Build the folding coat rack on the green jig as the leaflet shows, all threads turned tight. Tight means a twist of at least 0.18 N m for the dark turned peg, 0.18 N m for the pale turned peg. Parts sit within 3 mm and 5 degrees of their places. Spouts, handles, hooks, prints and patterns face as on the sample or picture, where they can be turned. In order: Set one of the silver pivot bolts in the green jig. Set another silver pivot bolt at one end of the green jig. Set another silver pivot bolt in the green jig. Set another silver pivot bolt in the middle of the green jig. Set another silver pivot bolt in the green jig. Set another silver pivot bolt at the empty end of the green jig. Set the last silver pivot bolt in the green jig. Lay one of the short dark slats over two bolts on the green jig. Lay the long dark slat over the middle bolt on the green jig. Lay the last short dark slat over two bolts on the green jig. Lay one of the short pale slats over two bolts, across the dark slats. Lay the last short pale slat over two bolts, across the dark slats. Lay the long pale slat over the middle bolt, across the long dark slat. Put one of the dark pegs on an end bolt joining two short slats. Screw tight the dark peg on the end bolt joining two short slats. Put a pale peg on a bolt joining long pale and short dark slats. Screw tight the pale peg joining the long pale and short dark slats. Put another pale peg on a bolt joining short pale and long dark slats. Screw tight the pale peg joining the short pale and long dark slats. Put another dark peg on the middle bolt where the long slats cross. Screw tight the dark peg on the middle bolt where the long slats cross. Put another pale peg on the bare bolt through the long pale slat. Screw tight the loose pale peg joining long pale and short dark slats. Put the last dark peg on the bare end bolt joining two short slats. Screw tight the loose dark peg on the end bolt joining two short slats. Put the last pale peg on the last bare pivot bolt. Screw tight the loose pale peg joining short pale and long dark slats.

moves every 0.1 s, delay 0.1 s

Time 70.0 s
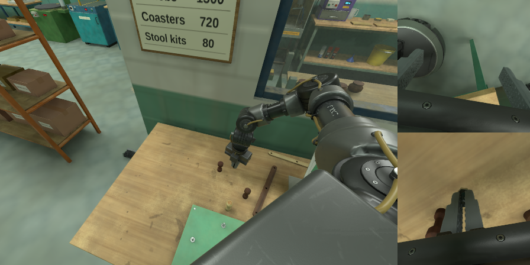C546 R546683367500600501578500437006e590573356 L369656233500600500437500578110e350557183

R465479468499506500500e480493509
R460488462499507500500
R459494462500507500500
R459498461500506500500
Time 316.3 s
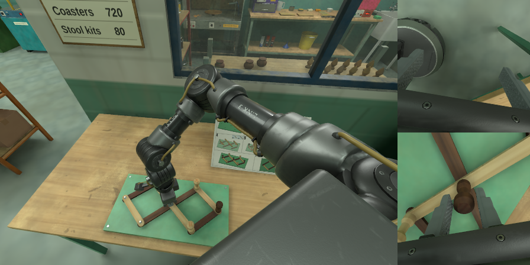C546 R473674322500600501444500583034e508565352 L369656233500600500437500578110e350558183

R500500499499442500500e501503500
R500500501500442500500e500500500
R501500501500442500500
R501500500500449500466
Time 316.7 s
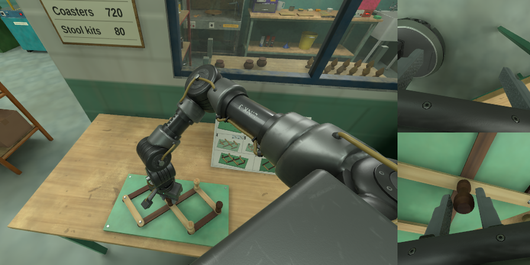C546 R472674322500600500403500525034e508566352 L369656233500600500437500578110e350558183

R500500499500487500500
R500500500500529500500
R500500500500553500500
R500500501500558500500
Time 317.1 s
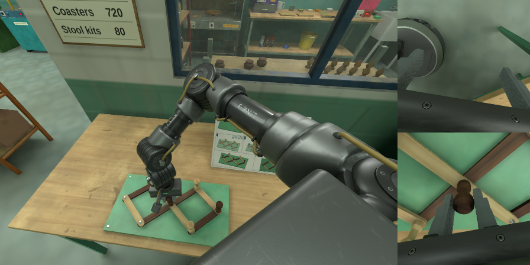C546 R473674322500600500400500503026e508566353 L369656233500600500437500578110e351558184

R500500501500558500500
R500500501500558500500
R501500501501558500500
R501500500501559500500
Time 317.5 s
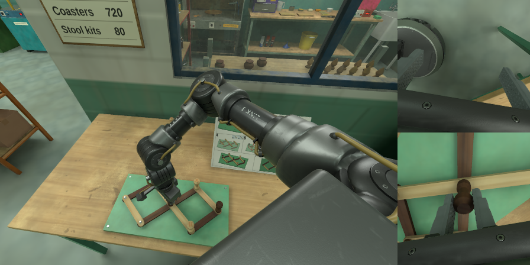C546 R472674322501600500434501575025e512571353 L369656233500600500437500578110e350558183

R500500500501558500500e505511500
R500500501501557500500
R500500501500558500500
R500500501501559500500
